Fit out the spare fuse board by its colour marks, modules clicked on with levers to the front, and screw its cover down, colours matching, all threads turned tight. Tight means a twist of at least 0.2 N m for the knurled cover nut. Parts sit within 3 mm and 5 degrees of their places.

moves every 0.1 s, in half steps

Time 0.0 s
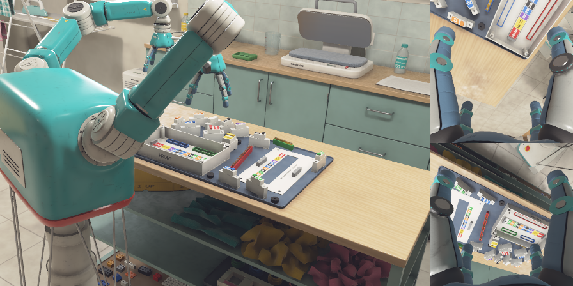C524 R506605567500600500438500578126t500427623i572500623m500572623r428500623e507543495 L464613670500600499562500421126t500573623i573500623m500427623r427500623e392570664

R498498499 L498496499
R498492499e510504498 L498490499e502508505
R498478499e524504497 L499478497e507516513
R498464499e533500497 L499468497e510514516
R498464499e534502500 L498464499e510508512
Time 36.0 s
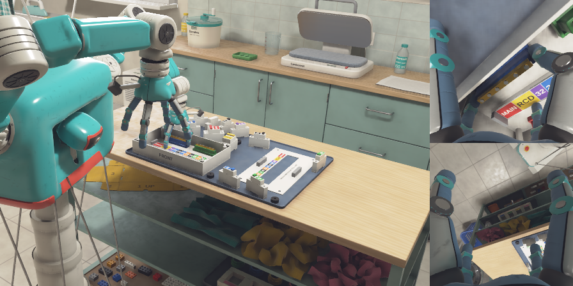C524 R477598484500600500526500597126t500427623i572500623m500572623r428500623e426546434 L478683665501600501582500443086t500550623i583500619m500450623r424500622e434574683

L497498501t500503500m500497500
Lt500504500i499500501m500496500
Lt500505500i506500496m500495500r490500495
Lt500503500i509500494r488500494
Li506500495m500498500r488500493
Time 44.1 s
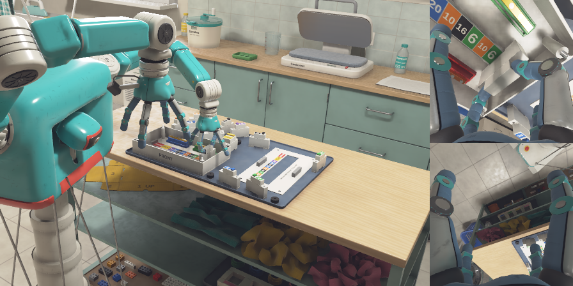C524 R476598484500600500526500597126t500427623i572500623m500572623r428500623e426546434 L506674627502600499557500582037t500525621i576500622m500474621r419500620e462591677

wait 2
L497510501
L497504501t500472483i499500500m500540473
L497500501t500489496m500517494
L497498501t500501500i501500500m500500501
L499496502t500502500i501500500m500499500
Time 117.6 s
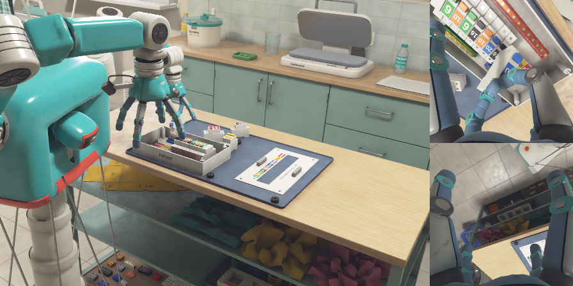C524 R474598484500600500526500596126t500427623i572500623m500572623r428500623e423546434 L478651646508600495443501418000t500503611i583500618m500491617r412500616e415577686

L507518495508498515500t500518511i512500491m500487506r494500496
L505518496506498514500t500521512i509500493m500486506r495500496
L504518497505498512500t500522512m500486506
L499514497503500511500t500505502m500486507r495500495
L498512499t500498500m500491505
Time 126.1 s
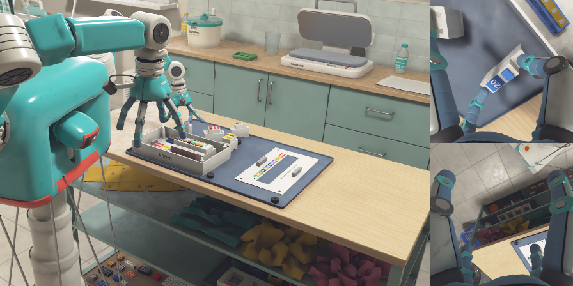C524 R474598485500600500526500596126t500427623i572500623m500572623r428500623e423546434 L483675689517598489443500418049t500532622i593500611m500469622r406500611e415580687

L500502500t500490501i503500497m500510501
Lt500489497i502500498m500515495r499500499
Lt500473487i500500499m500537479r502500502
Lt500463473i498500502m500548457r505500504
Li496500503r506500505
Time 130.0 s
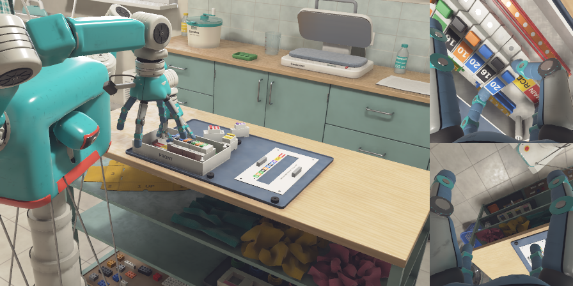C524 R474598485500600500526500596126t500427623i572500623m500572623r428500623e423546434 L476673647517598490443501418038t500525621i584500618m500474622r416500618e421575685

L500516500
L499520502
hold
L501518503
L501518503
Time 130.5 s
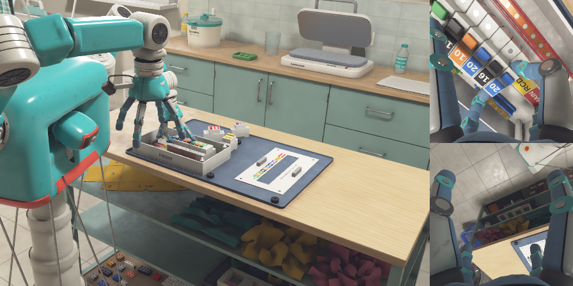C524 R474598484500600500526500596126t500427623i572500623m500572623r428500623e423546434 L476674646518598490443502418037t500524620i584500618m500473621r416500618e422575686

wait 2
L501508503
L501502503t500472484m500541473
L501496503t500490496m500517494
L501492503t500501500m500500501
L499492502t500501499m500498500
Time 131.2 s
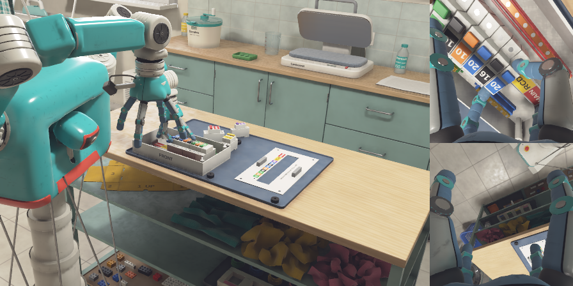C524 R474598485500600500526500596126t500427623i572500623m500572623r428500623e423546434 L477673647517598490443501418040t500527621i584500618m500473622r416500618e421575685

L500488500t500501499m500497499
L502466501t500501499m500497499e472502501
L508446506500492500500t500502500m500497500
L531456523502460505500t500504501i506500496m500495501r494500496
L558480539503428511500t500504502i505500496r492500494
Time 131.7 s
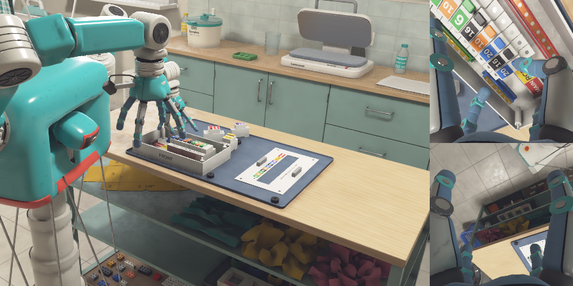C524 R474598485500600500526500596126t500427623i572500623m500572623r428500623e423546434 L480664649517598493455501411048t500530621i585500618m500469622r416500618e417575685

L576496549502414513500t500504502i509500493m500496501r494500496
L579498552501410512500t500503501r492500494
L576498553501410512500
L574498552499410511500i503500497r494500495
L577500551495410509500t500501500i503500497r497500497
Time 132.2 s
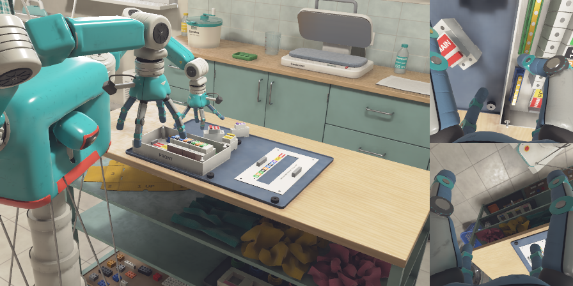C524 R474598485500600500526500596126t500427623i572500623m500572623r428500623e423546434 L501664663506600503537501407056t500534623i592500612m500465623r407500611e437578684

L576502553494410508500i503500497r497500497
L574502552494412508500i504500497
L575502555492412507500e572518474
L577502556491410504500e572520470
L578500554490410502500i503500497e569526466
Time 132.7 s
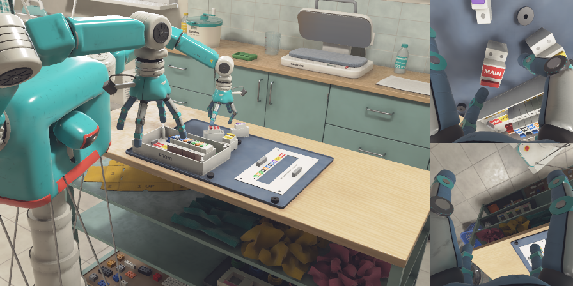C524 R474598485500600500526500596126t500427623i572500623m500572623r428500623e423546434 L522666678498600496594501467056t500535623i593500611m500465623r404500609e456583678

L575502555489412499500i503500497
L572500553490416497500
L557500543492432498500i502500498
L540498532495452497500
L520496517497474496500
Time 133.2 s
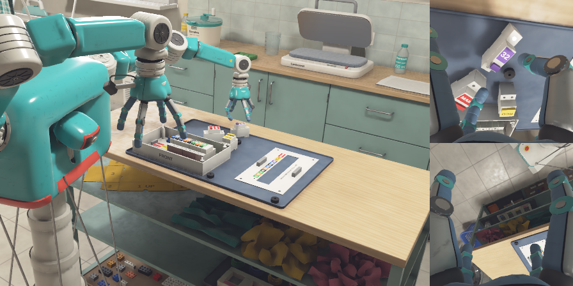C524 R474598485500600500526500596126t500427623i572500623m500572623r428500623e423546434 L539667689504599487594501535056t500535623i593500612m500465623r404500608e472594668

L505496507i502500498
hold
Li502500498
L499500502i502500498
L498516504i502500498
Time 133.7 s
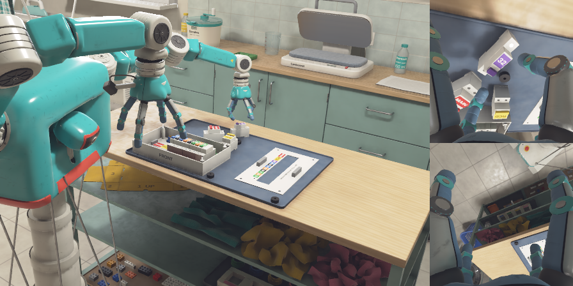C524 R474598485500600500526500596126t500427623i572500623m500572623r428500623e423546434 L540668690505599487592500538056t500535623i591500613m500465623r404500608e473595668

L495532504t500498500i505500495m500502500
L496536503t500494499i505500496m500510498r501500501
L500530500t500498500i506500495m500502500r499500500
L500516500t500492498i503500497m500512496r502500501
Lt500501501i503500497m500497501r499500500
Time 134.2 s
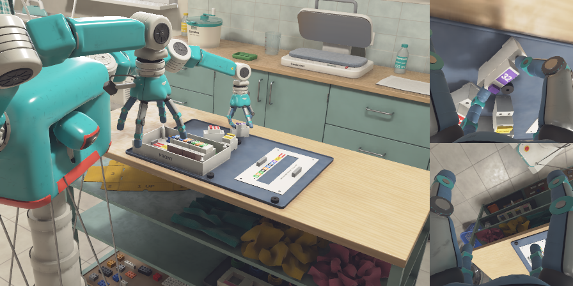C524 R474598485500600500526500596126t500427623i572500623m500572623r428500623e423546434 L539676690505599487592500538047t500531622i595500610m500471622r403500608e474601667

Lt500502501
Lt500496500i501500499m500507499r499500499
Lt500477490i497500503m500532484r502500502
Lt500464478i495500504m500547465r505500504
Lt500493498i500500501m500509497r501500500
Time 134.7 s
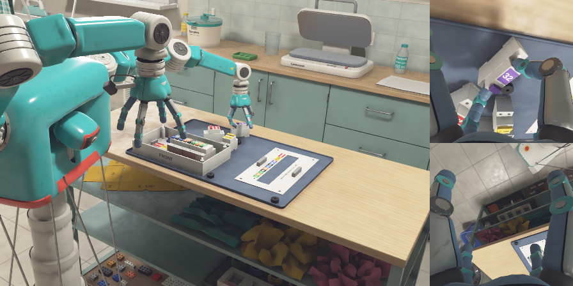C524 R474598485500600500526500596126t500427623i572500623m500572623r428500623e423546434 L539676691505599487592500538038t500527622i593500611m500475621r407500612e474601667

Lt500479490i498500501m500529484r501500501
Lt500467479i495500504m500543466r505500504
Lt500463474i495500504m500546459r505500504
Li495500504m500546459
Li494500504r506500504
Li494500504r506500504
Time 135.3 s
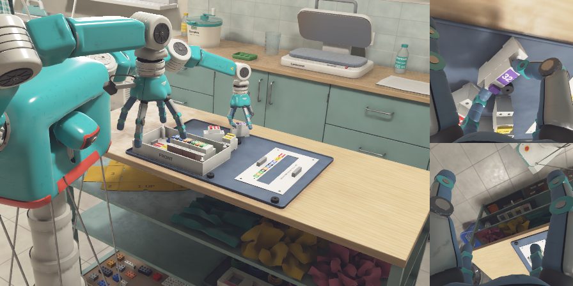C524 R474598485500600500526500596126t500427623i572500623m500572623r428500623e423546434 L539676691505599487592500538038t500526621i587500615m500475621r412500615e474601667

Li494500504
Li494500503r506500503
hold
L498496499t500465475i496500502r504500502
L496494498i496500502r505500502
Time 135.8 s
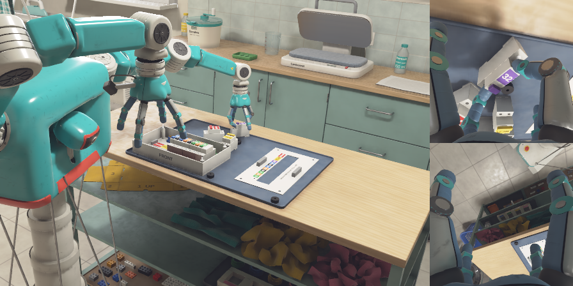C524 R474598485500600500526500596126t500427623i572500623m500572623r428500623e423546434 L539676690505599487592500538038t500526621i579500620m500475621r420500620e474601667

hold
hold
hold
L499476502
L497450501
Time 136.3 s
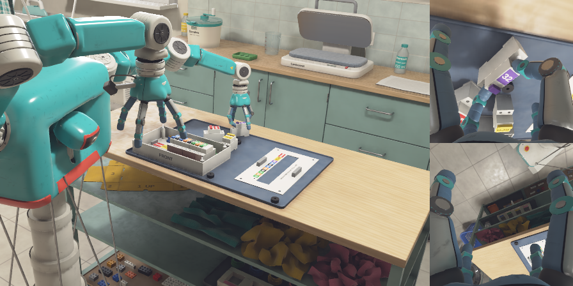C524 R475598485500600500526500596126t500427623i572500623m500572623r428500623e423546434 L539674690505599487592500538038t500526621i576500622m500475621r424500621e474599667

L497426501
L496416500
L497428501
L498450499
L498472499
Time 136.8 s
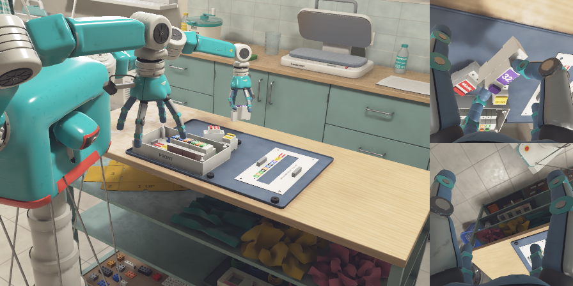C524 R474598485500600500526500596126t500427623i572500623m500572623r428500623e423546434 L539656690505599487593500538038t500526621i576500622m500475621r424500621e470589669

hold
hold
hold
hold
B499500500
B490500500
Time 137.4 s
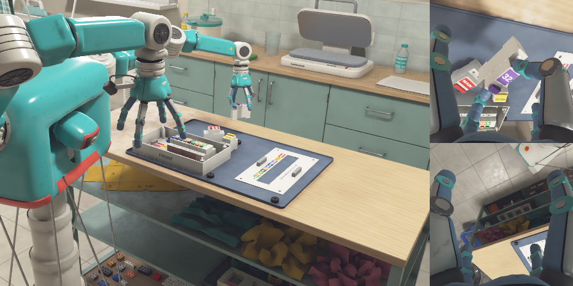C524 R474599485500600500526500596126t500427623i572500623m500572623r428500623e423546434 L539655690505599487593500538038t500526621i576500622m500475621r424500621e470589669

B476500500
B464500499
B459500498
B464501498
B477501498
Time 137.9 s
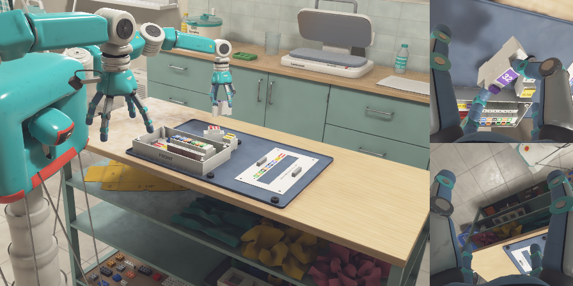C524 R456598490500600500526500597126t500427623i572500623m500572623r428500623e406546439 L520654696506599487592500538038t500526621i576500622m500475621r424500621e453589674

hold
hold
Lt500465476i499500500m500547458
hold
hold
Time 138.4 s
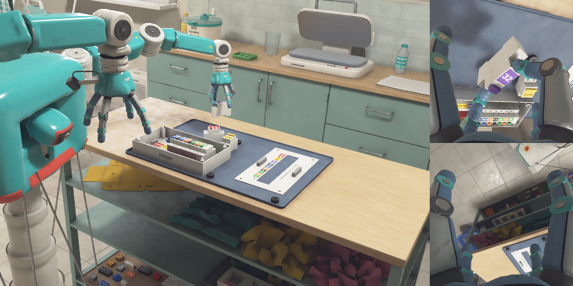C524 R454598490500600500526500596126t500427623i572500623m500572623r428500623e403546439 L519655696505599487593500538038t500526621i575500622m500475621r424500621e451589675

hold
hold
L480486483500494500500 B500500500
L456476464500488500500
L437482447500480500500
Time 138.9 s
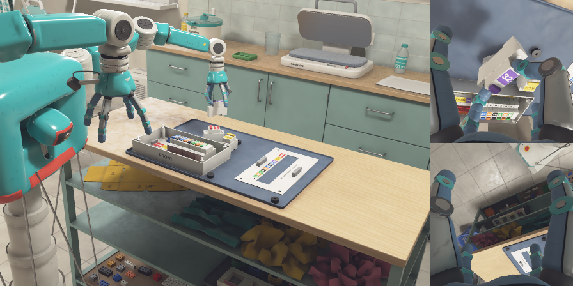C524 R455598490500600500526500596126t500427623i572500623m500572623r428500623e403546439 L515653692506599487591500542038t500526621i575500622m500475621r424500621e444584679

L429494436500476500500
L423500426497474501500
L416502418497470501500
L411504415499470502500
L409506415499470502500
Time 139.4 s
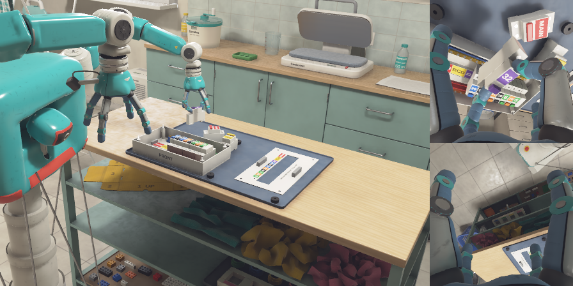C524 R455598490500600500526500596126t500427623i572500623m500572623r428500623e403546439 L492653669509599490575499566038t500526621i575500622m500475621r424500621e421578688

L411508415499470502500
L413508416497470501500
L425506427497474501500
L443502445499480502500
L466500466499488502500e487506504
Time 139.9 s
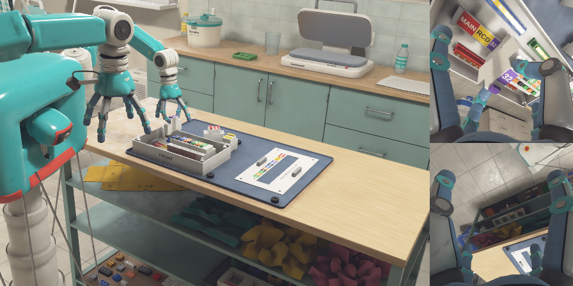C524 R455598490500600500526500596126t500427623i572500623m500572623r428500623e403546439 L474655651512599492559500581038t500526621i575500622m500475621r424500621e409576690

L486500488
L496498498
hold
hold
L498510499500498500500
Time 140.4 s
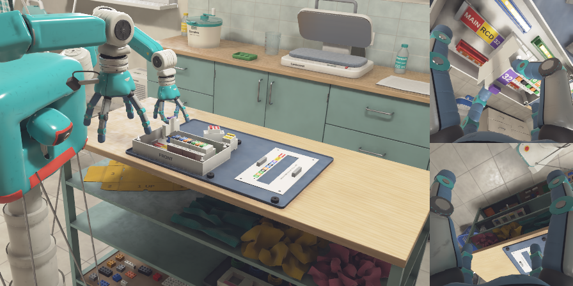C524 R455598490500600500526500596126t500427623i572500623m500572623r428500623e403546439 L472655650512599492557500582038t500526621i575500622m500475621r424500621e408577691

L498530499
L501548498
L504558497501500498500
L503554499
L502540501
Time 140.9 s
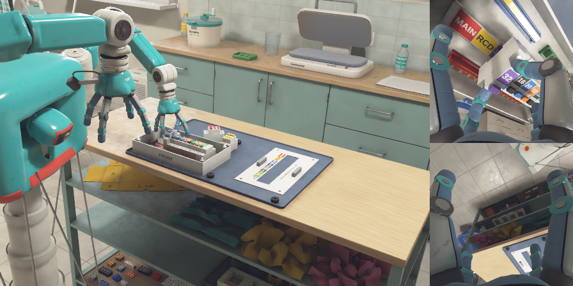C524 R455598490500600500526500596126t500427623i572500623m500572623r428500623e403546439 L473669649512599492556500583038t500526621i575500622m500475621r424500621e415578690

L500528500
L498520499
L500516500
L499518502
L497514501
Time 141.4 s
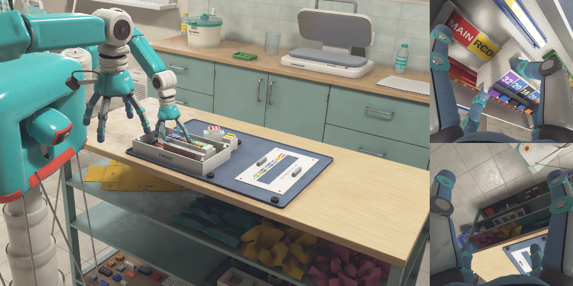C524 R454598490500600500526500596126t500427623i572500623m500572623r428500623e403546439 L473674649514599491557500582038t500526621i575500622m500475621r423500621e419579689

hold
L499512502
hold
hold
L499516502
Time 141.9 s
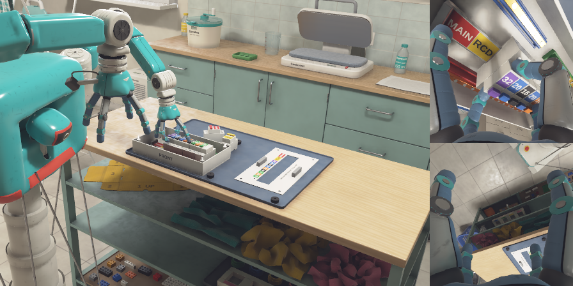C524 R454598490500600500526500596126t500427623i572500623m500572623r428500623e403546439 L473674649514599491556499583038t500525621i575500622m500475621r423500621e419579689

L499520502
hold
Lt500465475m500547460
L498520504503500506500
hold
hold
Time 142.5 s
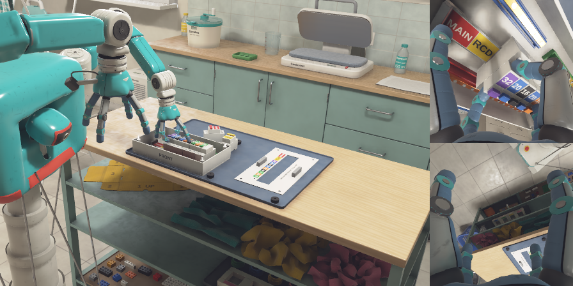C524 R454598489500600500526500596126t500427623i572500623m500572623r428500623e403546439 L473674649515599491557499582038t500525621i575500622m500474621r423500621e419579689

L498512504
L497504501t500472484m500540473
L499498502t500489496m500516494r501500500
L499494502t500501500m500500501
L499494502t500502500m500499500
